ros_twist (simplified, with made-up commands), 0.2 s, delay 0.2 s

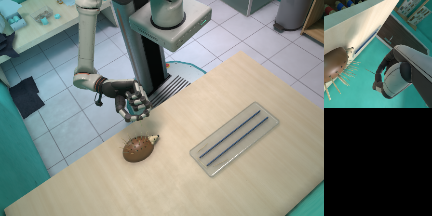R 371 -488 152, 91 -41 0, 40 91 -9, 0, tips 24 58 154, 27 73 155, 9 62 99, -14 58 88, -31 56 80. Base. Camera 821 -728 954, -44 34 -83, 73 68 -11

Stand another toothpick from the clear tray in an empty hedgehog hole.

twist: {linear: {x: -0.010, y: -0.015, z: -0.008}, angular: {x: 0.03, y: -0.06, z: -0.15}}
gripper: {position: 0.000}
thumb: {thumb_x: 0.000, thumb_y: 0.000, thumb_z: 0.000}
index: {index_x: 0.000, index_y: 0.000, index_z: 0.000}
middle: {middle_x: 0.000, middle_y: 0.000, middle_z: 0.000}
ring: {ring_x: 0.000, ring_y: 0.000, ring_z: 0.000}
little: {little_x: 0.000, little_y: 0.000, little_z: 0.000}
cmd_vel: {linear: {x: 0.000, y: 0.000}, angular: {z: 0.00}}
